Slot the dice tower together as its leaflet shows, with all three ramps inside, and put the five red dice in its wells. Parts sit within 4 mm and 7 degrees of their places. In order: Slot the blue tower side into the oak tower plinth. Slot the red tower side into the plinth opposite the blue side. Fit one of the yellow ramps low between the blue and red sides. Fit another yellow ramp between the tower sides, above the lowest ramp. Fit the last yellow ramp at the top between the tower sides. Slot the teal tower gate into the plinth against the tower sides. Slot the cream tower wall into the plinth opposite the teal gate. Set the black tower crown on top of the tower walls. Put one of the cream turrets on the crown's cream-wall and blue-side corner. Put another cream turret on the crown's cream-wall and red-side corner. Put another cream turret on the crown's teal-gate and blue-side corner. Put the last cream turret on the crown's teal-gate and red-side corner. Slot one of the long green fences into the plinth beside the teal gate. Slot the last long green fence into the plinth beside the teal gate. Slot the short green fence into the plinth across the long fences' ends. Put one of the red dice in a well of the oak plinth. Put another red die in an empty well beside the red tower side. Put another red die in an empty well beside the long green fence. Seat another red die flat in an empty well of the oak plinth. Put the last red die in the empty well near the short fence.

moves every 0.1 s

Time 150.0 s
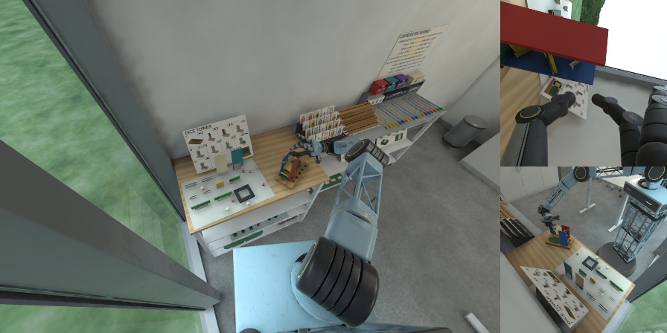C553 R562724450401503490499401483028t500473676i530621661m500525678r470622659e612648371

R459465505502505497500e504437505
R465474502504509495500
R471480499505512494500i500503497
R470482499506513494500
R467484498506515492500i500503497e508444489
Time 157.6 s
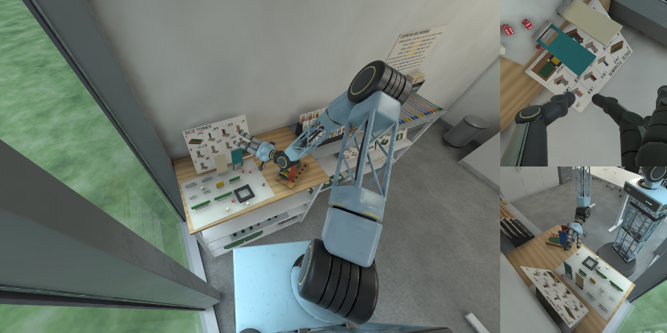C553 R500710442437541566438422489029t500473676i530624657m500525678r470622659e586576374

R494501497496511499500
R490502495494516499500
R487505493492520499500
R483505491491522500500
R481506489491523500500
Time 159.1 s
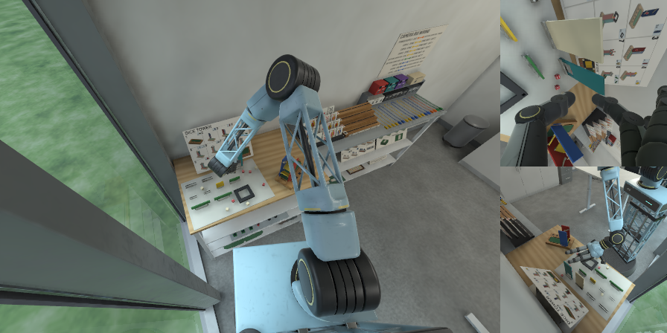C553 R474722427517572567499432573029t500473676i530624657m500525678r470622659e527575378

R468513484494536513500
R471513485496536514500
R473513486497536514500
R473513486499536514500
R475513487501535514500
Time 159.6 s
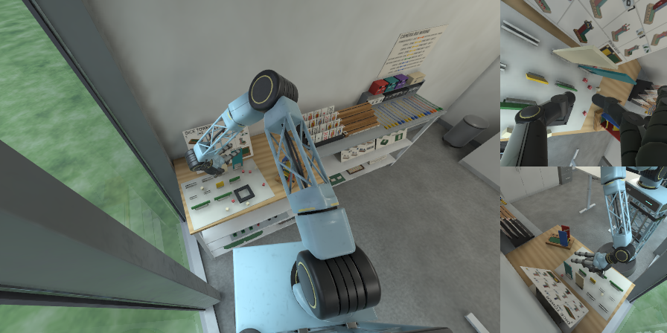C553 R460728419534582545558443558029t500473676i530624657m500525678r470622659e516587381

R478514488503535513500
R480515490504535513500
R482516490506535512500
R485516492508535511500e491522503
R487517492509535511500
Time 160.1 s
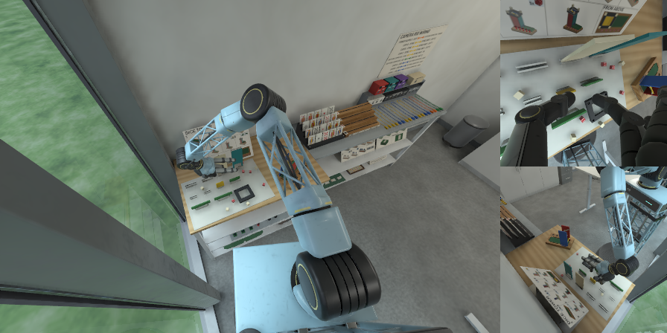C553 R451736414539587530590457505029t500473676i530624657m500525678r470622659e510599382

R490518494510535509500
R493519496512535508500
R495519496513535506500
R496519497513535505500
R496519497513534503500
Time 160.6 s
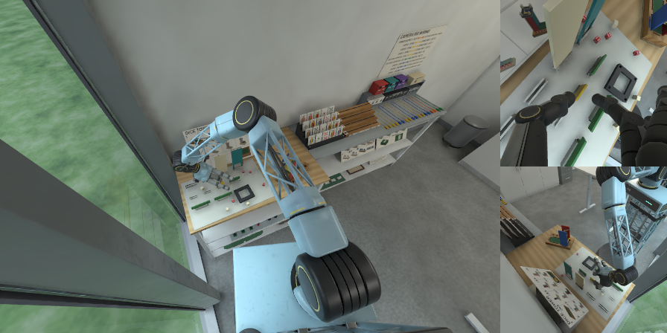C553 R447746411544587522578475443029t500473676i530624657m500525678r470622659e502609382

R497519498513532501500
R497516498512529500500
R498512499510525499500
R499508500507519499500
R500504500505512499500
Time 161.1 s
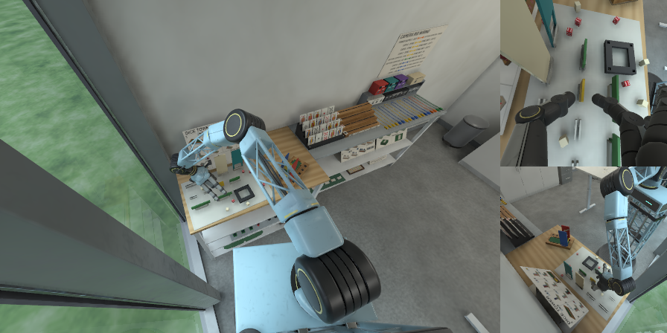C553 R446753410553584514542489410029t500473676i530624657m500525678r470622659e494619380

R500502499503506499500
R501500499501503499500
hold
hold
hold
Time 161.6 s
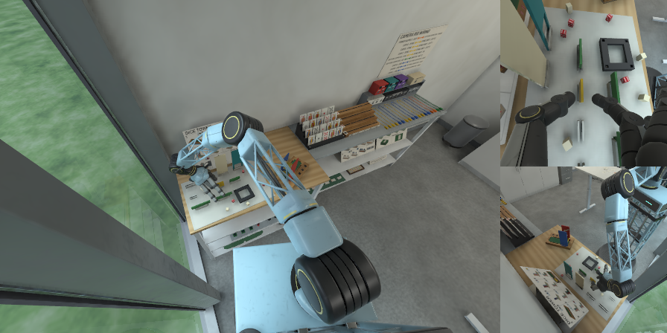C553 R446753410555583513536491407029t500473676i530624657m500525678r470622659e493620379

hold
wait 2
R500506500501499500500t500503500m500498500r500503498
R500512500t500505500m500496500
R500517499m500496500
R500517500t500505500m500496500
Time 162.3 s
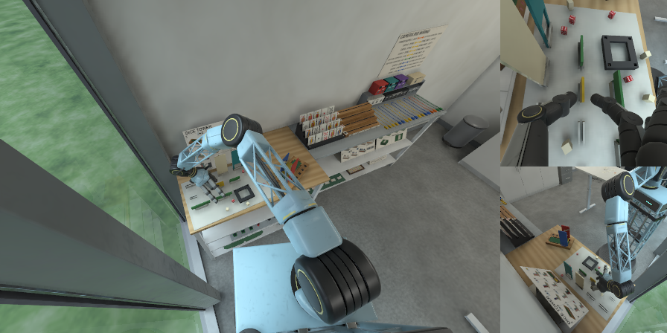C553 R446757410555582514537491407023t500476676i530624657m500522678r470624657e492623379

R500514500t500505500m500496500
R500508500t500505500m500496500
R500503500t500505500m500496500
Rt500505500m500496500
Rt500505500m500496500
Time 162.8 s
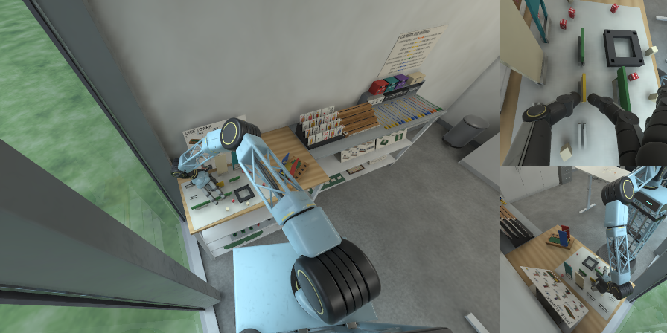C553 R446761410555582514537491407010t500483676i530624657m500517678r470625657e491626379

Rt500505500m500496500
Rt500505500m500496500
Rt500505500m500496500
Rt500500499m500499500
Rt500502499i500498502m500495498r500498502
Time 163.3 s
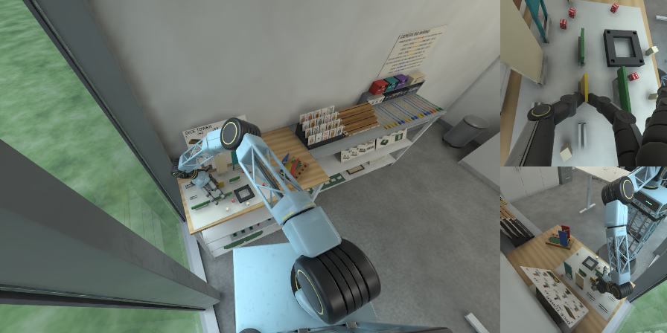C553 R446761410555582514537491407002t500488676i530624657m500514678r470625657e491626379

Rt500503498i500493506m500493497r500493506
hold
R500498500t500504499i500492506r500492506
R500496500i500492506m500495498r500492506
R500490500i500492506r500492506
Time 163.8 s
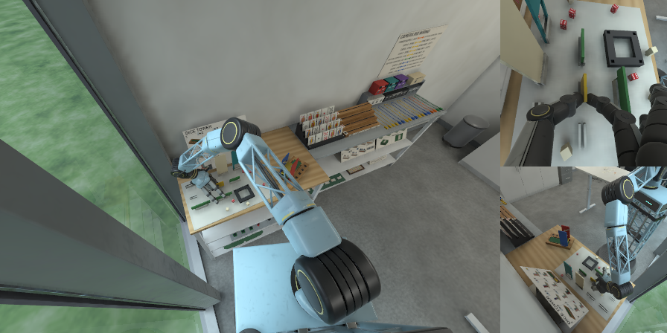C553 R446761410555582514537491407001t500488676i530615665m500512678r470615664e491626379

R501484500i500492505r500492505
R500481500r500493504
R500483499i500496502r500495503
R500489499i500497502r500497502
R500494500
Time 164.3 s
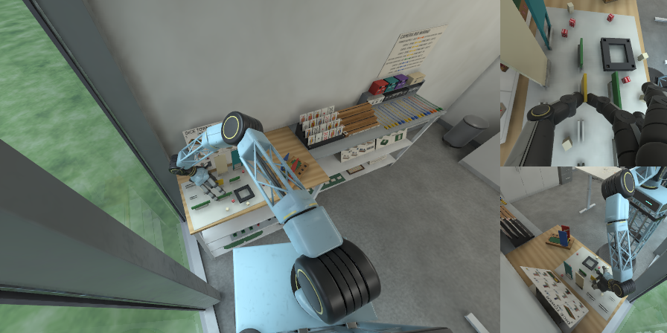C553 R446753410555583514537492407001t500488676i530606670m500512678r470606671e493620379

hold
hold
hold
R506497500496498500500
R514494501491495500500
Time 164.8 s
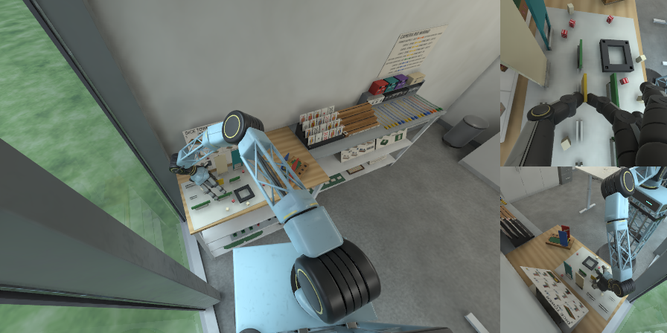C553 R447752410555583512539488408001t500488676i530605671m500512678r470605671e494619379

R528489503486491500500
R540485504481489499500
R552481505477487497500
R559479505474485496500
R563479505472484494500
